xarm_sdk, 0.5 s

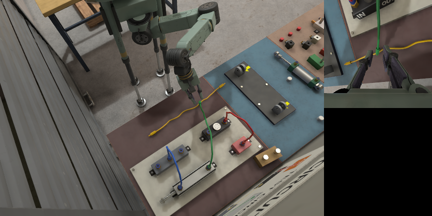R 695 117 76, 33 24 -91, -5 -96 -27, 27. Base. Camera 1121 -121 960, -44 7 -90, 33 94 -9
arm.set_servo_cartesian([695.4, 117.4, 75.8, -163.5, -17.7, -7.9])
arm.set_gripper_position(188)
base.move(0.0, 0.0, 0.0)

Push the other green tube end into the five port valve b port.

arm.set_servo_cartesian([695.1, 121.5, 70.8, -163.2, -17.9, -9.1])
base.move(0.1, 0.0, 0.0)
